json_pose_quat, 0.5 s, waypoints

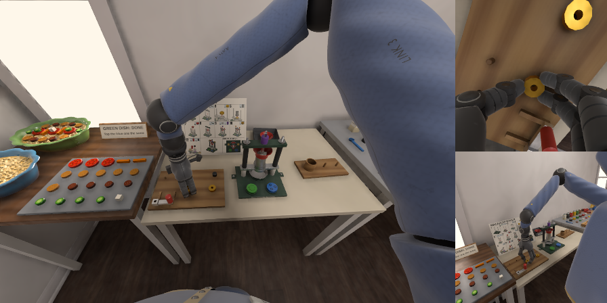R 492 237 36, 0 0 -100, -81 -58 -1, 18, tips 0 -20 176, 15 21 177, -15 21 178. Head 8 42. Camera 139 11 588, 74 10 -67, 14 -99 0
{"arm": {"position": [0.492, 0.237, 0.036], "rotation": [0.003, -0.889, 0.457, 0.000], "gripper": 0.018, "thumb": [0.000, -0.020, 0.176], "index": [0.015, 0.021, 0.177], "middle": [-0.015, 0.021, 0.178]}, "head": [0.139, 0.730]}

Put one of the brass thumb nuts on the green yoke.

{"arm": {"position": [0.496, 0.230, 0.098], "rotation": [0.004, -0.903, 0.430, 0.001], "gripper": 0.003, "thumb": [0.000, -0.003, 0.169], "index": [0.015, 0.006, 0.172], "middle": [-0.015, 0.007, 0.173]}}
